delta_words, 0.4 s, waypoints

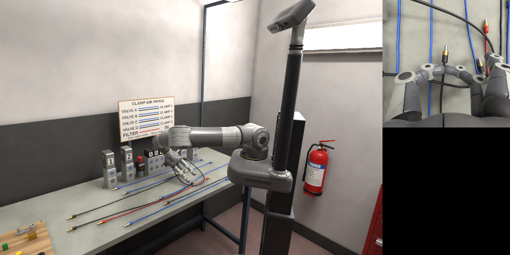R -52 683 1337, 46 86 23, 63 -12 -77, 0, tips 0 -15 160, 30 95 176, 0 4 161, -30 96 176. Base. Camera 720, 1 27 96, 100 -2 0

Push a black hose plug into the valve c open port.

R down 27 tipaway 0t500523482i500499500m500468472r500499500 B500500500
